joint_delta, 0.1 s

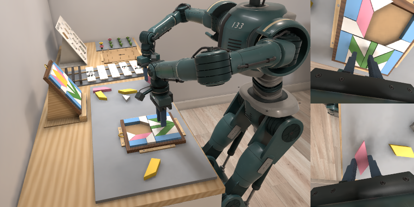R joints 87 78 -101 116 -97 78 -71, 374 -360 69, 1 0 -100, 94 34 1, 30. L joints 96 27 -111 105 -88 71 83, 416 78 71, -1 0 -100, 12 -99 0, 30. Torso joints 376. Base. Camera 612 993 645, -17 -87 -47, -97 22 -6

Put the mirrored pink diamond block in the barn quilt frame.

R502421515502504519719470 L516575480496509494567514 T498 B500500500
